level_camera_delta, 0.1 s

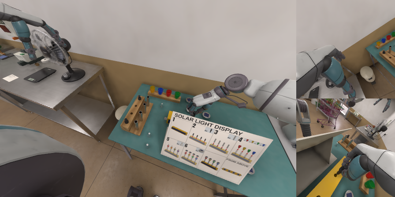R 290 520 343, -3 100 1, -100 -3 7, 6, tips 21 44 153, 34 74 155, 9 65 152. L -462 193 475, 0 100 0, -35 0 -94, 119, tips 21 14 152, 30 -130 154, 6 -130 154. Base. Camera 690, 0 75 66, 100 0 0

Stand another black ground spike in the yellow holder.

R500500500500500500494t503505499i499494498m500501501 L500500500 B500500500
